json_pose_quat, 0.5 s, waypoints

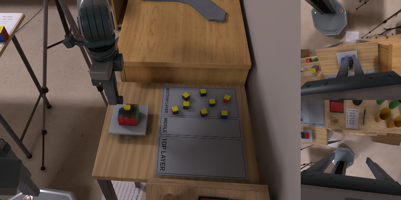R 422 -131 1196, 0 0 -100, 0 -100 0, 128. L 417 319 959, 0 -1 -100, -8 100 -1, 17. Base. Camera 648 -197 1603, -14 62 -77, 98 17 -5
{"right": {"position": [0.422, -0.131, 1.196], "rotation": [0.001, 1.000, 0.000, -0.001], "gripper": 0.128}, "left": {"position": [0.417, 0.319, 0.959], "rotation": [0.000, -0.040, 0.999, -0.003], "gripper": 0.017}, "base": [0.000, 0.000, 0.000]}

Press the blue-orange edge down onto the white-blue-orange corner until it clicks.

{"left": {"position": [0.417, 0.319, 0.939], "rotation": [0.002, -0.040, 0.999, -0.003], "gripper": 0.009}}
